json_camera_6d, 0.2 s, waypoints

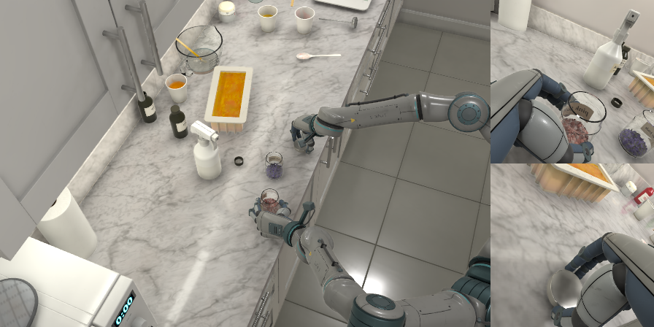R 175 -63 1599, 6 59 81, -51 -68 53, 46, tips 15 14 122, 23 76 123, 6 75 123, -8 28 64, -17 31 56. L 66 111 1429, 3 -40 92, 100 -3 -4, 47, tips 15 -15 122, 24 -77 123, 6 -78 124, -8 -29 64, -17 -31 56. Camera 1274, -5 -59 -80
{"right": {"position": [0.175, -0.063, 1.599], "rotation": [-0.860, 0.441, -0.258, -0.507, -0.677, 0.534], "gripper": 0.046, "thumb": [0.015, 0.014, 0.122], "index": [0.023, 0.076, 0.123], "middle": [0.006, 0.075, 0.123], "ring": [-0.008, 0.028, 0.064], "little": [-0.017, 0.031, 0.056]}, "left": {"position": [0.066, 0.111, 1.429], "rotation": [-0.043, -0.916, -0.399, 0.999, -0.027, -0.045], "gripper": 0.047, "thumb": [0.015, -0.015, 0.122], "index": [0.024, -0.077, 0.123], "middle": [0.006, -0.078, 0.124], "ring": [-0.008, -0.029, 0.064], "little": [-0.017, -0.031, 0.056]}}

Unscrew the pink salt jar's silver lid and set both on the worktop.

{"right": {"position": [0.175, -0.063, 1.600], "rotation": [-0.860, 0.441, -0.258, -0.507, -0.677, 0.533], "gripper": 0.030, "thumb": [0.016, 0.038, 0.117], "index": [0.022, 0.062, 0.121], "middle": [0.006, 0.063, 0.120], "ring": [-0.008, 0.028, 0.062], "little": [-0.017, 0.031, 0.057]}, "left": {"position": [0.066, 0.118, 1.440], "rotation": [-0.044, -0.915, -0.400, 0.999, -0.029, -0.043], "gripper": 0.032, "thumb": [0.017, -0.039, 0.116], "index": [0.023, -0.063, 0.121], "middle": [0.006, -0.063, 0.120], "ring": [-0.008, -0.029, 0.063], "little": [-0.016, -0.031, 0.057]}}
